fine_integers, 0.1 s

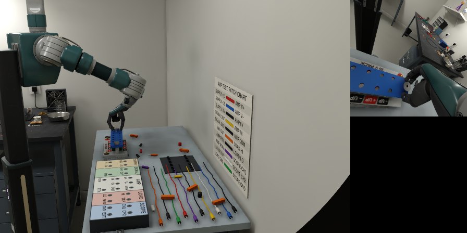R 432 42 91, 0 -1 -100, -68 73 0, 30, tips 15 24 125, 24 69 125, 6 69 126, -10 40 66, -22 39 60. Base. Camera -447 -1554 627, 61 75 -26, 78 -63 -1
43237,4203,9076,11503,-29177,70,2993,1495,2415,12461,2388,6908,12541,612,6907,12558,-981,4042,6594,-2158,3893,5971,0,0,0

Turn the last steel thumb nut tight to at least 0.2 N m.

43229,4280,9110,18000,-25690,68,2985,1484,2421,12464,2386,6914,12539,610,6965,12558,-981,4035,6526,-2154,3869,5981,-3,-3,0
